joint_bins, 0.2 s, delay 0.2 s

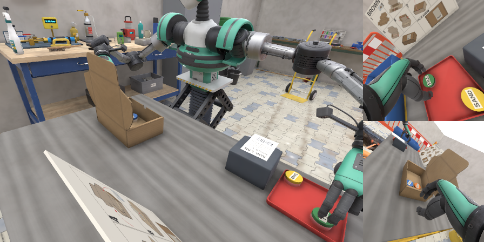R joints 39 39 -22 108 83 -73 -33, 499 -102 106, 10 28 -95, 34 89 30, 30, tips 15 24 124, 23 69 126, 6 69 125, -10 40 66, -21 39 59. L joints 54 91 -58 54 122 -52 -44, 417 726 56, -1 0 -100, -100 -7 1, 60, tips 15 -9 125, 24 -85 126, 6 -84 125, -10 -40 66, -22 -39 60. Torso joints 238. Base. Camera 871 670 409, -64 -59 -49, -70 71 7

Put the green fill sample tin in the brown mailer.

128 128 128 128 128 128 128 78 128 128 128 128 128 128 128 128 128 128 128 128 128 128 128 122 124 124 125 136 136 122 97 128 122 128 128 134 128 128 133 128 128 128 128 128 128 128 128 128 128 128
